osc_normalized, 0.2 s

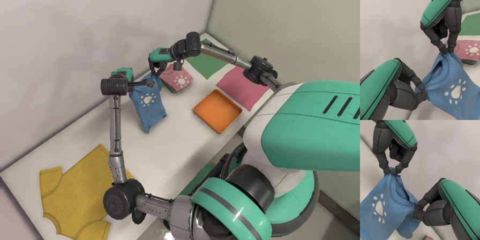R 566 -45 298, 8 13 -99, 89 43 13, 0, tips 14 39 126, 17 52 126, 6 45 63, -10 43 56, -22 42 51. L 577 70 296, 4 -15 -99, -77 62 -12, 0, tips 16 -39 123, 17 -54 124, 7 -45 63, -10 -43 56, -22 -41 51. Base. Camera 140 344 992, 26 -39 -88, -71 -69 10

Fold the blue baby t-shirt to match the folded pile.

[0.090, 0.042, 0.116, 0.004, -0.016, 0.062, 0.99, 0.000, 0.000, 0.000, 0.000, 0.000, 0.000, 0.000, 0.000, 0.000, 0.000, 0.000, 0.000, 0.000, 0.000, 0.000, 0.057, 0.049, 0.110, -0.013, -0.018, 0.068, 1.00, 0.000, 0.000, 0.000, 0.000, 0.000, 0.000, 0.000, 0.000, 0.000, 0.000, 0.000, 0.000, 0.000, 0.000, 0.000, 0.000, 0.000, 0.000]
